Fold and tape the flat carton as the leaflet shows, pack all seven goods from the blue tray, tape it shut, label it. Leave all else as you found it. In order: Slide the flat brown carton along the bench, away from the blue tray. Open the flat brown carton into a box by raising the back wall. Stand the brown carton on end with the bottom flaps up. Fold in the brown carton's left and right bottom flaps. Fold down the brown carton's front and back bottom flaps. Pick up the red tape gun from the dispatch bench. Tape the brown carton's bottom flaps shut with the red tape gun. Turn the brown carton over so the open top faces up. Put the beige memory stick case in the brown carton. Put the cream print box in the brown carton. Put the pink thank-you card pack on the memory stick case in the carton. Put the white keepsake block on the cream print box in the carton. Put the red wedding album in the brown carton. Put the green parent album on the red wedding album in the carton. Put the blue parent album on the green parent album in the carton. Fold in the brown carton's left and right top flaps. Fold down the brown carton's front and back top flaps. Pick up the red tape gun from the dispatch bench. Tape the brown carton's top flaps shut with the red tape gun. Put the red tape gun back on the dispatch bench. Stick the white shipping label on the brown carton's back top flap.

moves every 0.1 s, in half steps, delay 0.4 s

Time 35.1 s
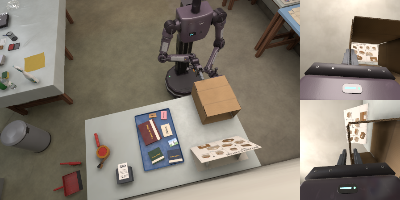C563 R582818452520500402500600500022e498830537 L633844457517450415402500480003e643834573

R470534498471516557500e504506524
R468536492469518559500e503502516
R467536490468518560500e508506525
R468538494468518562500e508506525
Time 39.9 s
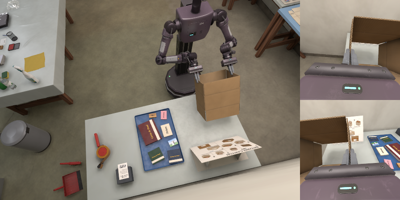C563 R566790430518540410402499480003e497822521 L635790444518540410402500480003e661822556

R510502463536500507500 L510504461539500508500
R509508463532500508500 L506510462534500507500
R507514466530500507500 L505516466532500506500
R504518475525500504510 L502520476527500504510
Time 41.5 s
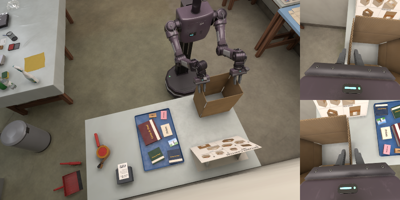C563 R570793411510586451402500480028e537803502 L639793425510587451402500480028e632802522

R494444502499498503500 L501444502
R485418501492498509500 L501418504496500499500
R471418495486498520500 L503418503489500498500
R457424491479498526500 L507426502484500497500
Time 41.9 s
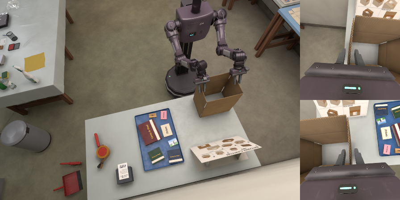C563 R570793411510586451402500480028e537803502 L639793425510587451402500480028e632802522

R450428490476498529500 L509430501484500497500
R459444491481498525500 L506444500486500496500
R480472496 L503470501
R496492501497500503500
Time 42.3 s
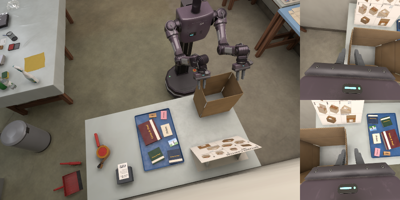C563 R566776409502583444403488479028e537795497 L640776425511584446402500480028e632795518

hold
hold
hold
hold
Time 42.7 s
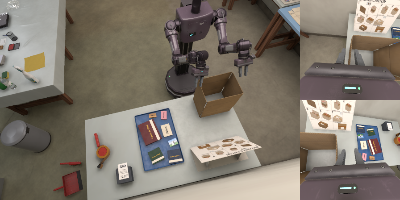C563 R559767408491576436406472480028e530791494 L641767425513579440402500480028e633791517

hold
L499500504
hold
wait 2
R499496504 L501496502
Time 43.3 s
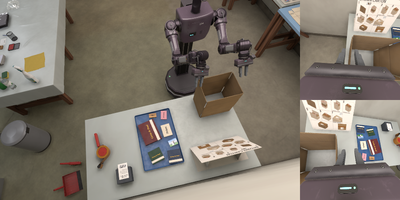C563 R559767408491576435406472481028e530791494 L641767424513579440402500480028e633791517

R499488504e502486499 L501488502e499486498
R499474503e502474499 L499476504e500474500
R499464503e499462498 L499464504e502464499
R499456504e499456498 L499456504e501456497
R499446504e501448496 L499446504e502448495
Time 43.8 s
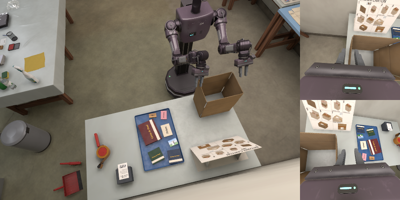C563 R559767408491576435406472481028e530791494 L641767424513579440402500480028e633791517

R501450502e501450497 L499450503e503452497
R501458502e499456498 L501458502e502458499
R499464503e497462499 L501464502e502462499
R499464503e497462499 L499466503e502464499
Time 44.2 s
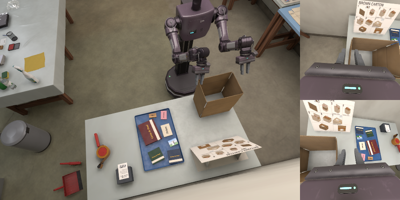C563 R559758408491576435406472481028e530784494 L641758425513579440402500480028e632784516

R499464504e500462500 L499466504e503464501
R499462504e500458500 L499460504e502460499
R499458504e499456498 L501458504e502456499
R499458504e499456498 L499458504e502456499
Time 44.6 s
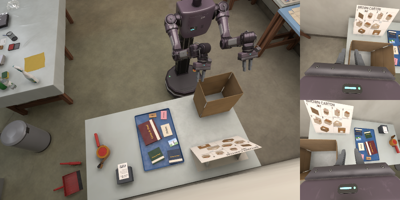C563 R559749408491576435406472481028e530775493 L641749424512579440402500480028e632775516

R501460502e497456499 L499460503e502458499
R501458502e497456499 L499458503e502458499
R499458503e499456498 L501458502e502458499
R499460504e499458498 L501460504e502460499
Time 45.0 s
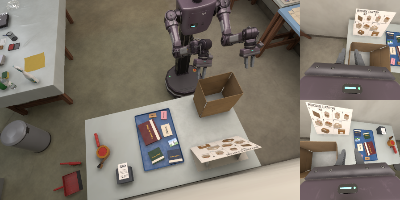C563 R559740408491576435406472481028e531766493 L642741425513579440402500480028e632766516

R499464504e497460499 L499464504e503462501
R499464504e498460501 L499464503e503462501
R499470504e496464501 L499470503e503466503
R499482503e496476501 L499482504e503478501
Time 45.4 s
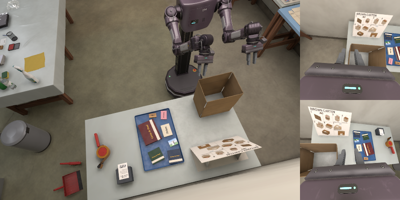C563 R559731408491576435406472481028e531757493 L641732424512579440402500480028e632757516

hold
R501498502
hold
hold
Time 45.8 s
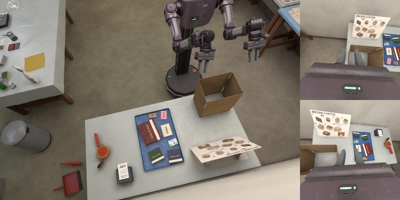C563 R559724408491576435406472481028e530749494 L641725425513579440402500480028e632750516

hold
L499496504
B504501499
B509503497
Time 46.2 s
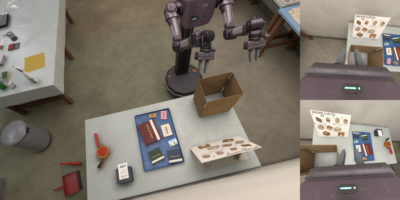C563 R559724408491576435406472481028e530749494 L641725424513579440402500480028e632749517

B515505495
B520506493
B526508491
B530509489
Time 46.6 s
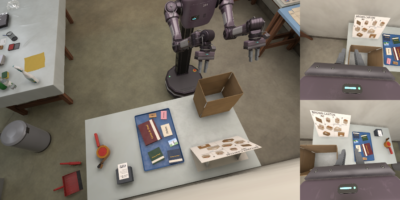C563 R559724408491576435406472481028e530749493 L641724424512579440402500480028e633749516

B533510488
B536511487
B538512487
B540513486
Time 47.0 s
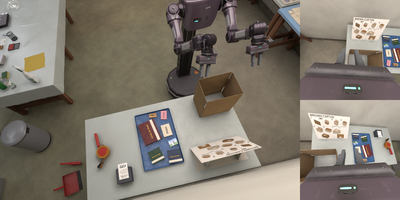C563 R560724398489576436405472483028e533748486 L642725413511579440402500482028e636749507

B542513485
B543513485
B542512485
B540512486
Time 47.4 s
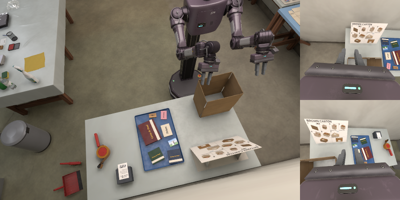C563 R560724384486576436405472487028e537748473 L643725395509579439401500486028e640749490

B538512486
B536511487
B533510488
B529509490
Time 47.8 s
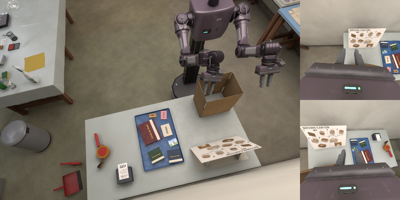C563 R560725366483576437404472491028e541749458 L644725374506579439400500491028e645749469

B524508492
B519506493
B514504495
B509503497
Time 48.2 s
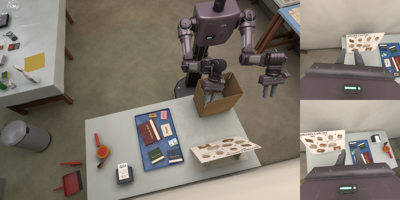C563 R559724353481576437404472495028e544749444 L643725357503579439400500495028e648749451

hold
hold
hold
hold
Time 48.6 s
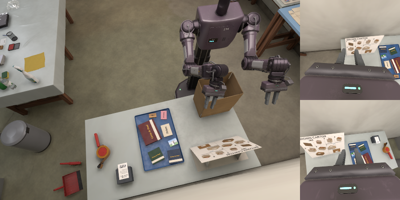C563 R559724346480576438404472497028e545749436 L643725348502579439400500497028e649749442

L501490497496498499500
L503476490489496498500
L502458489482494498500
L500440487475492496500
